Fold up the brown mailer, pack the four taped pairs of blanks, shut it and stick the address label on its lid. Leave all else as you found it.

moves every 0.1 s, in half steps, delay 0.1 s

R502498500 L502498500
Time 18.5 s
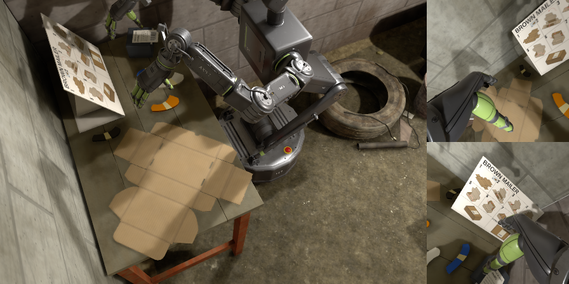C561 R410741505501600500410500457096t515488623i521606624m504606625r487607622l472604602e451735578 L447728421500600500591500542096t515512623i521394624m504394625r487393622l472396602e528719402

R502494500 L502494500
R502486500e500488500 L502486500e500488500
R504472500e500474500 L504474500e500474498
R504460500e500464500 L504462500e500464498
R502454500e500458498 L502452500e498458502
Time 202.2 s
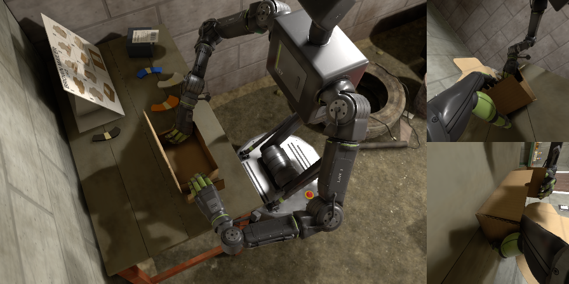C561 R453794417427565477537509408005t518538624i520558624m504557625r488557621l473556609e492760523 L488778357469574559536567435091t515506624i521400625m504400625r487400622l472401605e580760330

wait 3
L500498502
hold
L500498502
hold
L500498502
hold
L498500500498500502500
L490504498492500510500
L482508494486500518500
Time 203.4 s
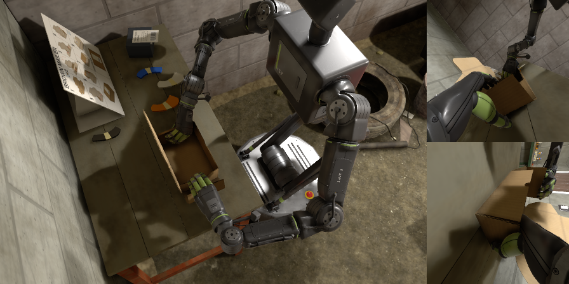C561 R453794417427565477537509408005t518538624i520558624m504557625r488557621l473556609e492760523 L487779357468575558535566434091t515506624i521400625m504400625r487400622l472401605e579761331

Rt502515494 L480510494484500522500
L480510500488500520500
L480512520496500512500
L484508534502502506500
L490494526510502506500
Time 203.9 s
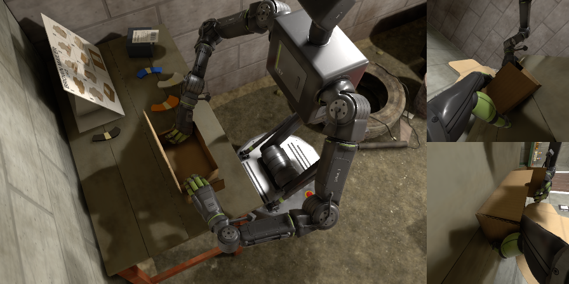C561 R453794417427565478537509408005t517538624i520558624m504557625r488557621l473556609e492760523 L481782358456574551525565428091t515506624i521400625m504400625r487400622l472401605e576763334

L498480510516502508500
L500476504518504510500
L500474506520506510500
L498470508522506512500
L496468512524506514500
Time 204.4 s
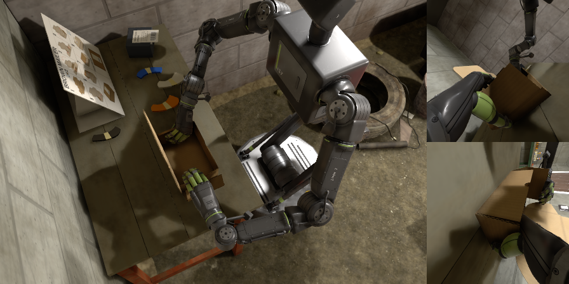C561 R453794417428565477537509408005t517538624i520558624m504557625r488557621l473556609e492760523 L480776362453561564516577438092t515507624i521400625m504400625r487400622l472401605e573766337

L494472516524504512500
L494478518520504508500t500498500i500501500m500501500r500506500l500504502
L492486520510502506500t500491502i500504501m500502500e490504508
L490492520i500504501l500503501
L492498518500500500500t500491502i500504501m500502501r500502500
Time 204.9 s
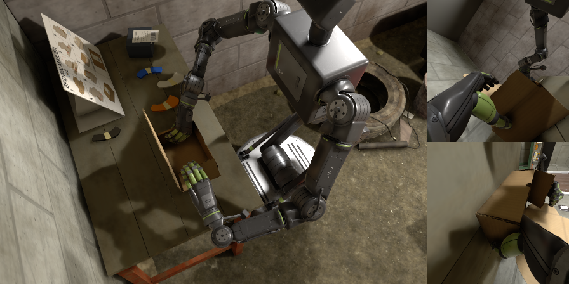C561 R453794417428565477537509408005t517538624i520558624m504557625r488557621l473556609e492760523 L478770366450545574507587451088t515504625i521402626m504401625r487405622l472405607e570768341

L494502514m500502500
L496506512t500496500
L496508508l499497499
Lr500501500l499497499
L500500502t500496500i500502500m500501500l499498499
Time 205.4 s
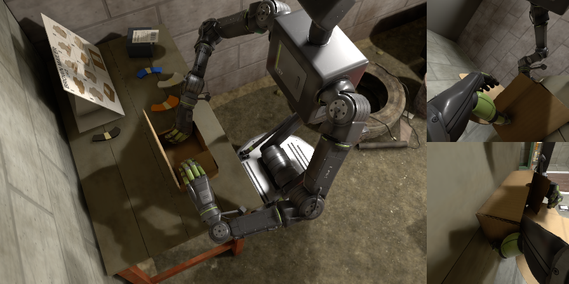C561 R453794417428565477537509408005t517538624i520558624m504557625r488557621l473556609e492760523 L476772369450546574507587451080t515499625i521405627m504404625r487406622l473407608e569769342

Lt500494500i500503500m500502500r500502500
Lt500493500i500503500l500501500
Lt500492500i500503500m500503500r500502500l500501501
Lt500491500i500504500m500504500r500502500l500502501
Lt501490500i500505500m500504500r500503500l500503501
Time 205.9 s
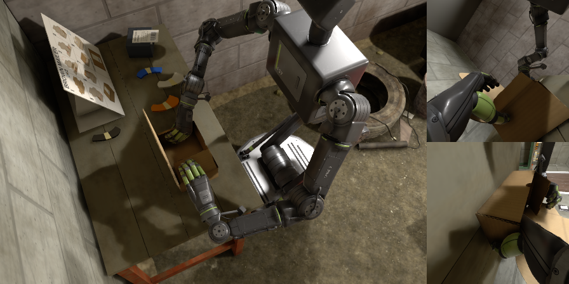C561 R453794417428565477537509408005t517538624i520558624m504557625r488557621l473556609e492760523 L476772369450546574507587451071t515494625i521409627m504406625r487408622l472407608e569769342

Lt501489500i500506500m500505500r500504500l500503501
Lt501488499i500506499m500505500l500503501
Lt501488499i500506499m500505500
Lt501486498i500507499m500507500r500504500l500504500
L502504502t501505499i500499499m500504500
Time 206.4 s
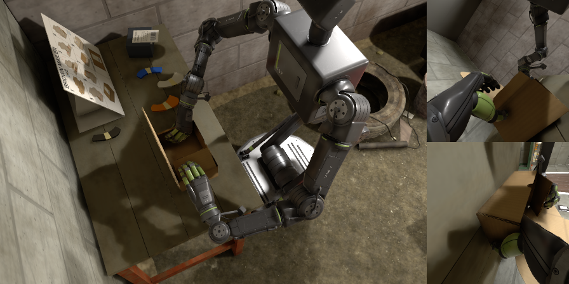C561 R453794417428565476538509408005t517538624i520558624m504557625r488556621l473556609e492760524 L476772369450546574507587451054t514485625i521419626m504414625r488413622l472411609e569769342

L504510500i500497500m500502500
L502512500496500498500t502509500
L500512500492498496500t501505500i500499500r500501500
L500508502486496496500t501503500
L500506504480496496500t500501500i500503500m500503500r500503500l500503500
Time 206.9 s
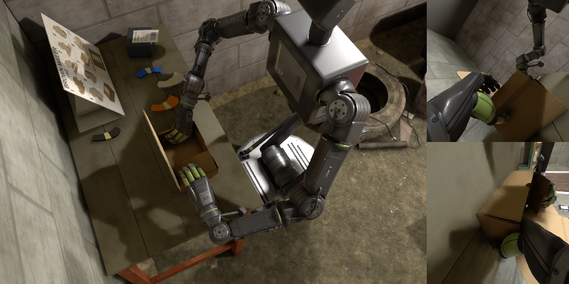C561 R453794417428565478537510408005t517538624i520558624m504557625r488556621l473556609e492760523 L477775368451550571509584447060t515492624i521417625m504417625r488416622l472414609e570769341

L500506506476494494500t500493500m500501500r500506500l500506500
L500504506474494494500t500490500i500503500m500502500
L500504508472494494500t500490500i500503500r500504500l500504500
L498504508470492494500t500492500i500504500m500502500r500503500l500503500e516480474
L498506508470492494500t500494500i500504500m500503500r500503500l500503500
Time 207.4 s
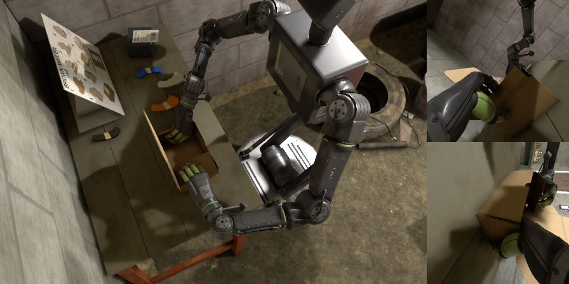C561 R453794417427565478537510408005t517537624i520558624m504557625r488557621l473556609e492760523 L476778369451568554517569429050t515485624i521420625m504419625r488422622l472421609e574765336

L498506508472492494500t500494500i500505500m500504500r500504500l500503500
L498510508474492494500i500505500m500504500r500504500l500503500
Rt504515495 L498516506474492496500t500495499i500505499m500504499r500504500l500504500
L500520504474492498500t500495499i500505499m500504499r500504500l500504500
L500522504472490498500t500495499i500505499r500503500l501504500
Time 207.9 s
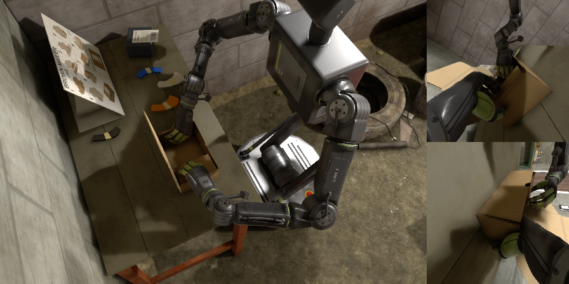C561 R453794417427565478537510408005t517537624i520558624m504557625r488557621l473556609e492761523 L476782370451582530527547416039t515479624i521425625m504425625r488428622l472426609e577761332

L500524506472490500500i500504500m500502500
L500524506474490504500i500504500r500502500
L502522504474490510500t501497500i500504500m500502500l500501500
L504522506474492514500i500504500r500502500l500502500
L504522506474492516500t501495499i500504499m500502500
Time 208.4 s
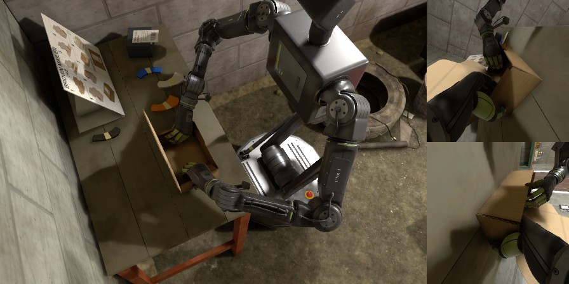C561 R453794417427565478537510408005t517537624i520558624m504557625r488557621l473556609e492761523 L476788369446584504534526410032t515475623i521428625m504428624r488432622l473429609e580760330

L502520504474490518500t501494499i500505499m500503500r500502500l500502500
L502512504484494514500t501493499i500506499
L502504502494498506500t500493499m500502500l500501500
L500502502t501492499i500507500m500502500r500502500l500502500
Lt501490498i500508499m500503500
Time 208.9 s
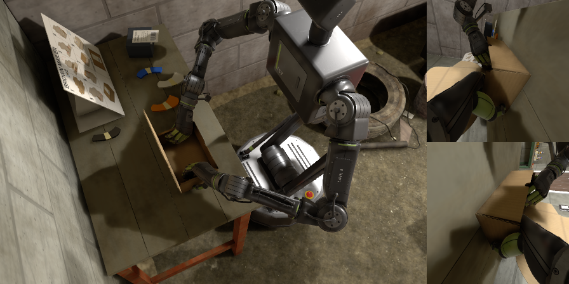C561 R453794417427565478537510408005t517537624i520558624m504557625r488557621l473556609e492760523 L476791370437577489537516408026t515472623i521430625m504432624r488434622l473432609e584762331

Lt501493499i500506499r500502500l500502500
Lt501494499m500501500
Lt501497499i500503499m500499500l500501500
L500504500498500500500t501493499i500505499m499500500
L502508500496500504500t502483495i500510498m500503499
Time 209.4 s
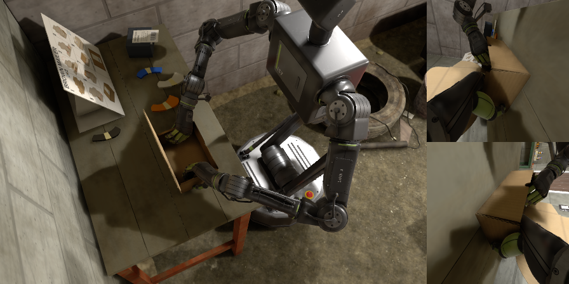C561 R453794417427565478537510408005t517537624i520558624m504557625r488557621l473556609e492760523 L476791370437577488537516408025t515472623i520431625m504433624r488436622l472434609e584762331

L502512498496502508500t502482495i500511498m500504499
Lt503482494i500512497m500505499r500502500l500502500
L500506502t504482495i500512497m500505499
L500504504500500500500t505482494i500512497m500505499r500503500l500503500
Lt505481494
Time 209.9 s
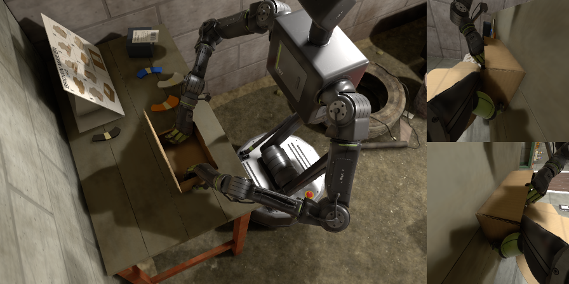C561 R453794417427565478537510408005t517537624i520558624m504557625r488557621l473556609e492760523 L476792369434574486536515408015t513467623i521437624m504438624r488438622l472436609e586762331

L498504504498502502500t506479493i499512497m500505499r500502500l500502500
L498504504496502502500t506478492i499512496r500502500l500502500
L500506504496502504500t506476491i499512496m500505498r500502500l500502500
L500506506498502504500
L500506506498502504500t506475490i500511496m500504498
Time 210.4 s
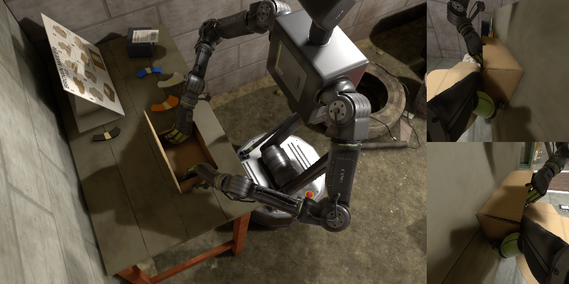C561 R453794417427565478537510407005t517537624i520558624m504557624r488557621l473556609e492760523 L476792368433572484536513408009t514465623i520441624m504441623r488441622l472439609e586762331

L502508506498502504500
hold
hold
L500508506500504502500i499508497
hold
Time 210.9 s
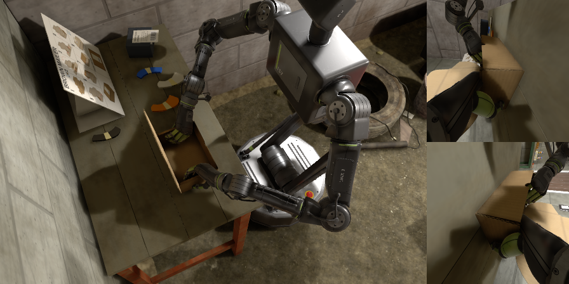C561 R453794417427565478537510407005t518537624i520558624m504557624r488557621l473556609e492760523 L476792368433572482537512408007t515464623i521443624m504442623r488441622l472439609e586763331

L502510508496504506500
L502510508490504508500i500508497
L502514508488506508500
L504516508490506510500t504474489i500509497m501505500r500503500l500502500
L504520508490506510500t502474489i500510496l500503500
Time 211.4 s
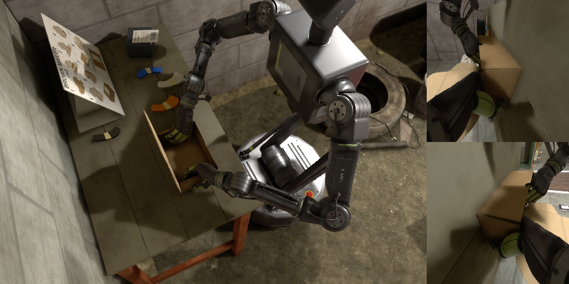C561 R453794417427565478537510407005t518537624i520558624m504557624r488557621l473556609e492760523 L476791368430568478536507407005t517464623i520445623m504444623r488442622l472440609e587763331

L504522508488506510500i500510496r500503500
L504524508488506510500
L504526506490504512500m500503498
hold
L504526506494506510500
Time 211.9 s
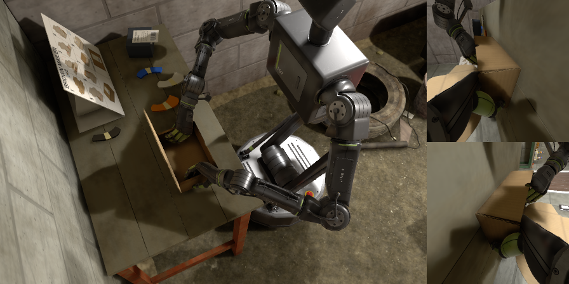C561 R453794417427565478537510407005t518537624i520558624m504557624r488557621l473556609e492761523 L476792368429566474536502407004t517464623i521445623m505445623r488444622l472442609e587764332

hold
hold
hold
R498510502t502509497i500499500m500497499 L502522506502506506500t501483494i499506498m500502499
R498508502t500502500i500499500m500499500r500499500 L502518508508506504500t500497499i500501500m500501500
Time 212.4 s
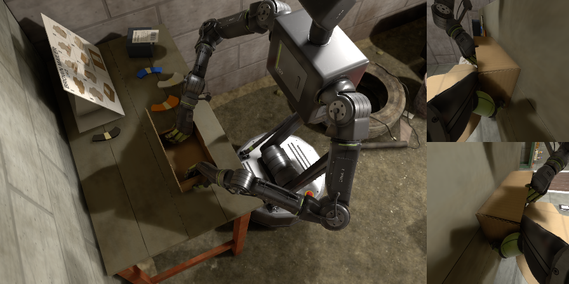C561 R453794417427565478537510407005t518537624i520558624m504557625r488557621l473556609e492761523 L476792368430567475536503407005t516465623i521445623m505445623r488444622l472442609e586764332

R500504502t500498500i500502500m500502500r500502500l500502500 L500514506512506502500t501502500i500498500m500498500r500498500l500498500
R500500500498498500500t500497500i500504500m500504500r500504500l500504500 L498508504516504498500t502502499i501495500m500495500r500496500l500496500
R498498500494494490500t500491500i500509501m500508500r500511500l499511500 L500500500516502494500t502506500i500490501m500490501r500488500l501492500
R496492500488490480500t499490499i500508501m500509500l500511500 L500492496514502490500t500506500i500491502m500490502r500489500l501491500
R496488502486486476500t498491500r500508500l500510500 L500486494514502486500i500493501r500491500l500491500
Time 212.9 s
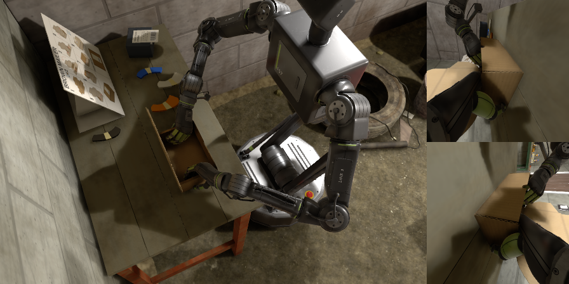C561 R454794417434570473541503409021t517528624i520566625m504564625r488565621l472566610e490757525 L476792369435575486535513407021t517473624i521437624m505436624r488435622l473435609e585761330

R498488502488486474500t498496500 L504480498512500484500t499502500i500496501m500496501
R498488502488486472500t499500501i501501501m500502501 L512464502510498478500t499500500i500497500r500499500
R498484502488488472500 L520450506508496472500
R504474504498496476500t500501500 L522440506508496470500
R512466508508500480500 L520436508506496470500t499506500i500493500m500493500r500494500l500493500
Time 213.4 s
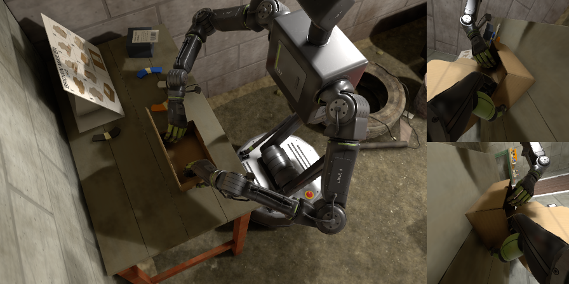C561 R453790417456581461548484414028t515525625i521568626m504568626r488569621l473571609e486749527 L480783370454588493540514409028t516475624i521432625m505432625r488431622l472429609e579755327

R516460508514502482500 L516438506506498478500t499518500i500481500m500485500r500482500l500482500
R516456508516504480500 L514442502508502492500t500520500i500480500m500480500r500482500l500481500
R514450506514504482500 L516448490510504508500r500487500
R514448506514502482500t499495500i500506500m500505500r500505500l500505500 L520454478512506522500r500494500
R512460504516500482500t499483500i500518500m500517500r500513501l500517500 L526458468514508530500l501499500
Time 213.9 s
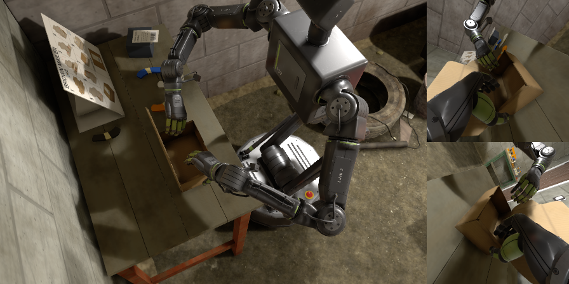C561 R458779419471592473544488411030t515524625i521569626m504569626r488570621l473572610e481742524 L485768369455589501538520410068t515495624i521411625m504412625r488412622l472409609e581750323

R508476506514498484500t500483500m500517500r500513501l500514500 L528458460514508532500
R502488514512496486500r500513500 L530462450512508530500
R494496524512492488500l500504499 L534464442512508530500
R490500536512490490500 L537468434512506530500
R486502548512490490500 L541470426512506530500
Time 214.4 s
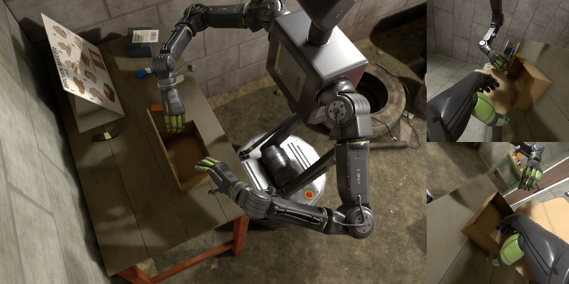C561 R458776425484597484548493412063t515508625i521586626m504586626r488587622l473588609e478739522 L492757354432572515523540411070t515496624i521411625m504411625r488411622l473410609e600749322

R480504558512490490500 L543474418512508530500
R473506566512488488500 L541480418512508528500e532514514
R467510576512490488500 L526488450506506518500
R463514584512490490500 L510496484502502506500
R459518590514490490500
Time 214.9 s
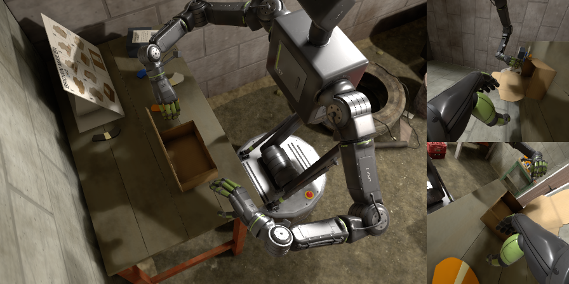C561 R450779444495600493556497417064t515507624i521586626m504586626r488587622l473589609e480736526 L500752339420555524509550414070t515496624i521411625m504411625r488411622l473410609e608751325

R459518590512490490500e498484508
R476510556508494492500e498490502 L500498504
R494502520e498498498
hold
R502498500500500502500
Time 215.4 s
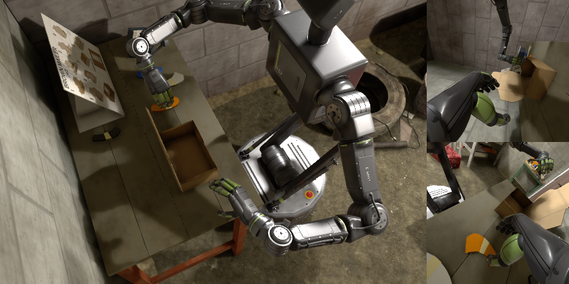C561 R445781456501600499560499420064t515507624i521586626m504586626r488587622l473589609e479735527 L500752339420556524510550414070t515496624i521411625m504411625r488411622l473410609e608752325

R502498500
hold
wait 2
R502498502
R502498504
hold
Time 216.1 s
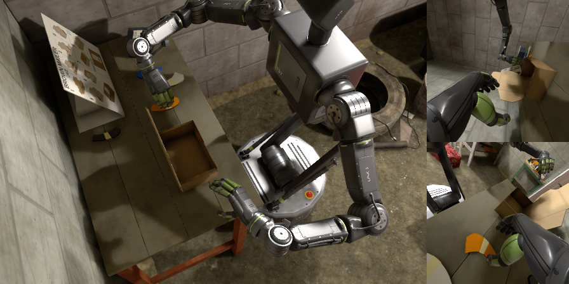C561 R445781456500600499560499420064t515507624i521586626m504586626r488587622l473589609e480735527 L500752339420556524510550414070t515496624i521411625m504411625r488411622l473410609e608752325

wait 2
Li500499500
Lt500503501i500495501m500497501r500505499
Lt500509501i501491501m500492501r500525492l501515502
Lt500514499i502486499m501487500r501545470l505542491
Lt500512498i502491499m502486499r502542455l507551466
Lt500508498i501494499r502522455l503532450
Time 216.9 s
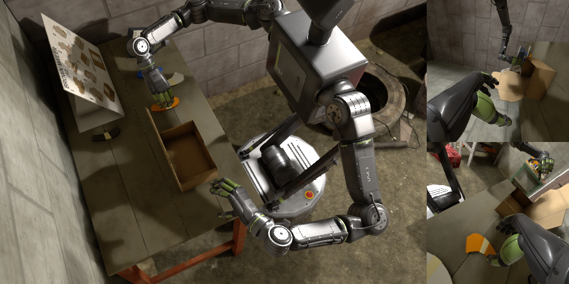C561 R445781457500600499560499420064t515507624i521586626m504586626r488587622l473589609e480735527 L500752339420556524510550414092t515507624i523399625m505401626r489448603l477442609e608752325

Li501497499r500504476l501509462
Lr501500493l499498482
Li500499500r500500498l500498495
Lr501500498l500499497
Rt500499500i500502500 Lr500500498
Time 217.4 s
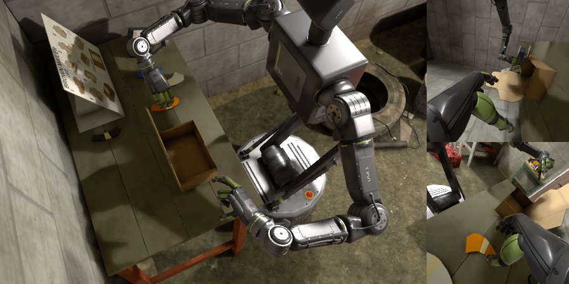C561 R445781456500600499560499420064t515507624i521586626m504586626r488587622l473589609e480735527 L500752339420556524510550414096t515512623i524394624m506394625r490460568l478461560e608752325

Rt500495500i500507500m500504500r500492499l500498501 Lr500500498
Rt500488500i501512500m501511500r500468487l502480501
Rt500484499i502513500m502516500r501458467l506455486
Rt500486498i502512498m502516499r502464454l507453462
Ri501508498r502484462l504474452
Rt500496499m501504500r501496480l500494466
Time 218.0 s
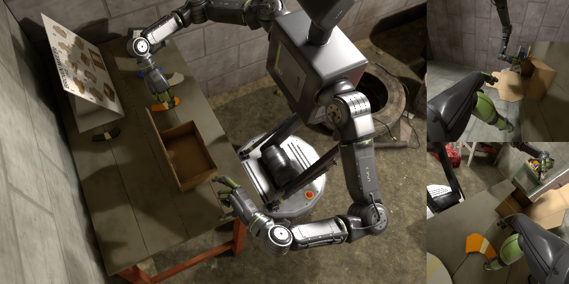C561 R445781456500600499560499420096t515490623i523603625m506604625r489541581l479539584e480735527 L500752339420556524510550414096t515512623i524394624m506394625r490460567l478461560e608752325

Rl500502485
Rr500500498l500501497
Rr500500498l500500498
Rr500500498l500500499
Rr500500498
Rr500500498
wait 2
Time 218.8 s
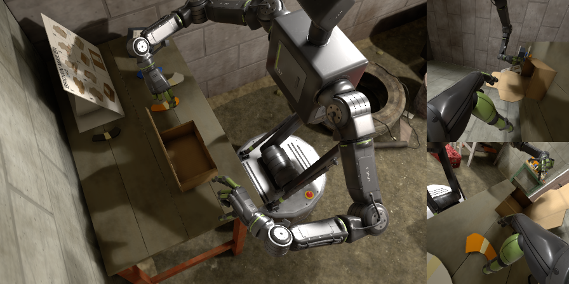C561 R445781456500600499560499420096t515487623i523606624m507606626r490540567l479539560e480735527 L500752339420556524510550414096t515512623i524394624m506394625r490460567l478461560e608752325

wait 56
R502508502t500513502i500490502m500493500
R502518502500502500500t500518502i500484502m500488500
R500524502i500485501m500489500
R498522504500502500500t500510500i500490500m500489500
R500522504500502500500t500504500i500497500m500490500
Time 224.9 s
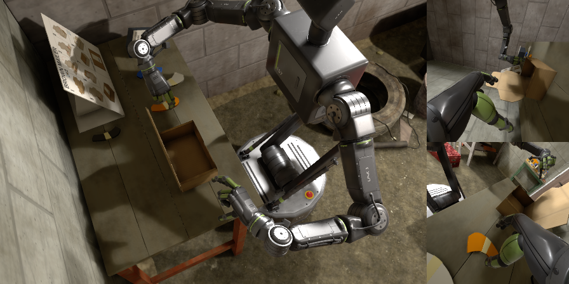C561 R445786457500600499559499419073t515504625i523590626m507594626r490540566l479539560e480736527 L500752339420556524510550414096t515512623i524394624m506394625r490460567l478461560e608752325

R502522502500502500500t500503500i500497500m500495500
R500522502t500501500i500501500m500500499
R500522502500502500500t500505500i500499500m500500499r500500499l500500499
R500530502t500501500i500498500m500498500l501500500
R500534502t500502500i500499500
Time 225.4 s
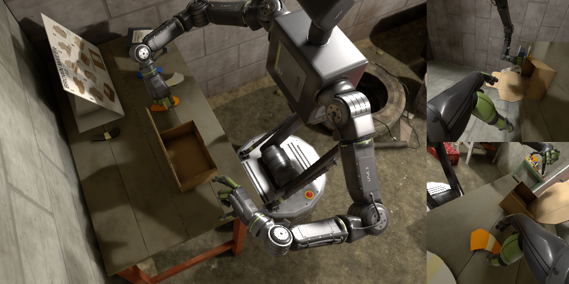C561 R444792457501600500557499418063t515509625i523588626m507588625r490540566l478539559e481739527 L500752339420556524510550414096t515512623i524394624m506394625r490460567l478461560e608752325

R502526500t500498500i500498500
R502514500m500499500
hold
hold
Rt500504499i500496499m500495500
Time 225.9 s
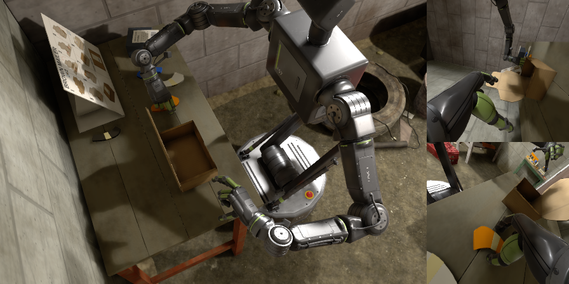C561 R444797457500600499557499418062t515509625i523586626m507585625r490540566l479539559e481741526 L500752339420556524510550414096t515512623i524394624m506394625r490460567l478461560e608752325

Rt500504500i500496500
Ri500495500
Rt500505500i500495500m500495500
Rm500495500
Ri500495500m500495500
Rt500504500i500495500m500495500
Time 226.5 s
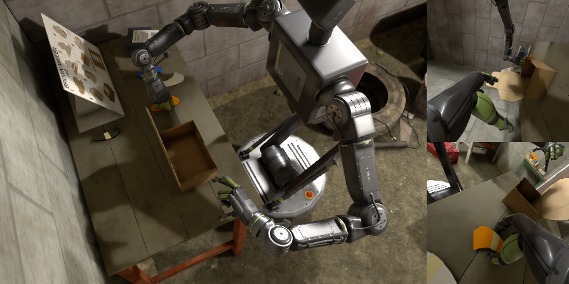C561 R444797457500600499557499418050t515513624i523579625m507579625r490540566l479539559e481741526 L500752339420556524510550414096t515512623i524394624m506394625r490460567l478461560e608752325

Rt500504500m500495500
Rt500504500i500495500m500495500
Rt500505500i500495500m500496500
Ri500495500m500496500
Rt500505500i500495500m500496500
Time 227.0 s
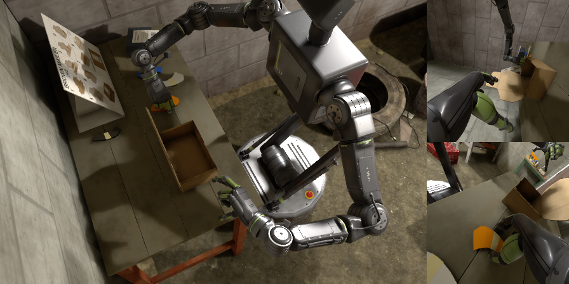C561 R444797457500600499557499418041t515517625i524575626m507571625r490540566l479539559e481741526 L500752339420556524510550414096t515512623i524394624m506394625r490460567l478461560e608752325

R502504504t500505500i500494500m500495500
Rt500501500m500501500
Rt500503500i500498500m500499500
Rt500507499i500497499m500497499l500500499
Rt500512498i499495499m499495499r500500497l500500498
Rt501514497i499494498m499494498l500500497
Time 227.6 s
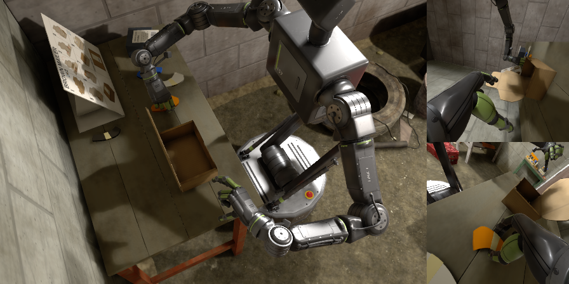C561 R444797457500600499557499418038t515518625i524573626m507569625r490540566l479539559e481741526 L500752339420556524510550414096t515512623i524394624m506394625r490460567l478461560e608752325

Ri499494499r500500497
Rt501513498i499493499m500494498r500500497l501501497
Rr500500497
hold
Rr500501497l500500498
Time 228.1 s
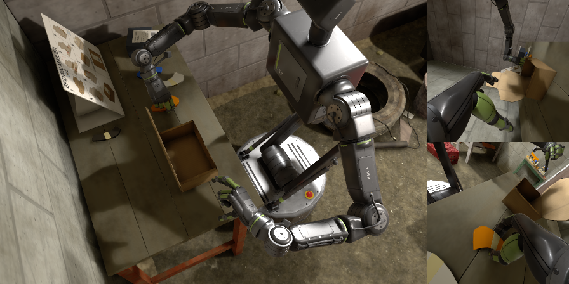C561 R444797457500600499557499418037t515519624i523573625m506569625r490540561l479540555e481741526 L500752339420556524510550414096t515512623i524394624m506394625r490460567l478461560e608752325

hold
hold
Rr500501498l500501498
hold
hold
Rr499501499l500501499
hold
hold
Rr500502499
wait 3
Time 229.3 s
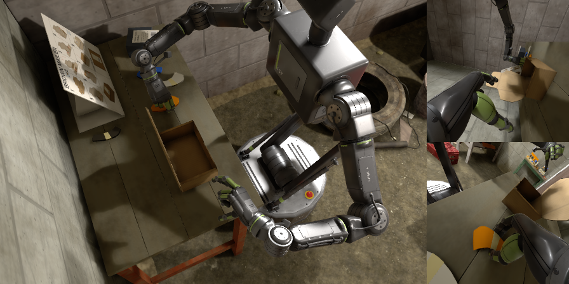C561 R444797457500600499557499418037t515519624i523573625m506569625r490543556l478542551e481741526 L500752339420556524510550414096t515512623i524394624m506394625r490460567l478461560e608752325

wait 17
R502500502
R502480502
R502456502500502502500
R502446502498510502500t500509499i500495499m500496499
R504452500500516500500
R504458496500524500500t500511498i500494499m500495499e504480520
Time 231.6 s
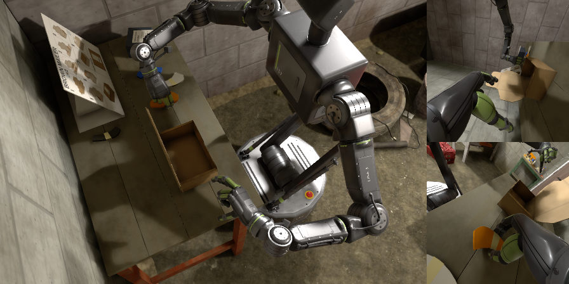C561 R445788457500600499552500414037t515519625i524572625m506569625r490543556l478542551e482738529 L500752339420556524510550414096t515512623i524394624m506394625r490460567l478461560e608752325

R504460492500528500500t501512498e508480524
R508462490500530500500t501514498i499494499m500494498e508484522
R510464488500530500500e510486522
R512464484498530500500i499493499e508484520
R512468482498530500500t502513498
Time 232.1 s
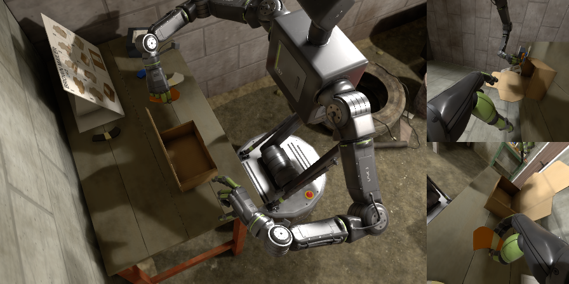C561 R446778454500600499526499403036t514519625i524572626m506569625r490543556l478542551e484733535 L500752339420556524510550414096t515512623i524394624m506394625r490460567l478461560e608752325

R514472480500530500500t501509498i499495499m500495498
R514474478500530500500m500496499
R514476474500530500500
R516480472500530502500
R516486472498530502500
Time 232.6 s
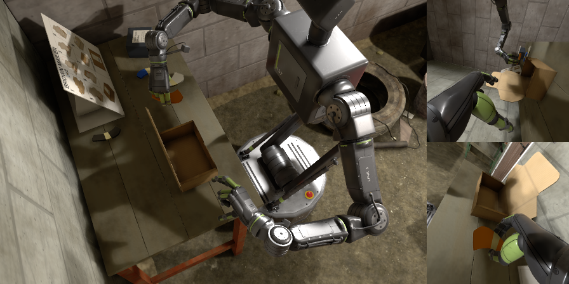C561 R450772447500600500498500400037t515519624i523572625m507569625r490543556l478542551e484730537 L500752339420556524510550414096t515512623i524394624m506394625r490460567l478461560e608752325

R516490470498530500500
R520494462500530500500
R524496448500530500500
R529498432500530500500
R533498416500532500500
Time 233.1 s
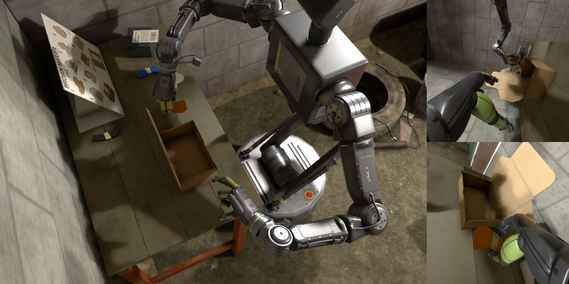C561 R455771434499600500470500405037t515519624i523572625m507569625r490543556l478542551e481732531 L500752339420556524510550414096t515512623i524394624m506394625r490460567l478461560e608752325

R537500404498532500500
R539500400498530500500e467520402
R539500402500530500500t501510499i500495499
R535500408500532502500m500495498
R531502422498530502500t501512498i500494499
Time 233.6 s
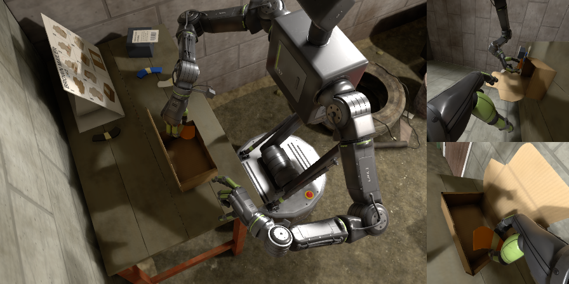C561 R465772407499600500444500417037t515519624i524572625m507569625r490543556l478542551e473738504 L500752339420556524510550414096t515512623i524394624m506394625r490460567l478461560e608752325

R527508438498526500500t501510499i500495500
R522530452498520500500i499495499
R518552462500514500500
R512564478500510500500m499496499
R506564494e512526496
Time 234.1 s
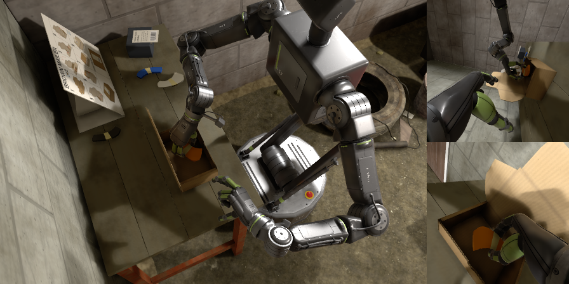C561 R471782394499600500430500428037t515518625i523572625m507569625r490543556l478542551e475746488 L500752339420556524510550414096t515512623i524394624m506394625r490460567l478461560e608752325

R502562502
R500558504
R502542502
R502522502t501508499i500496499m500497499
R500506502t500503500i500499500m500499500
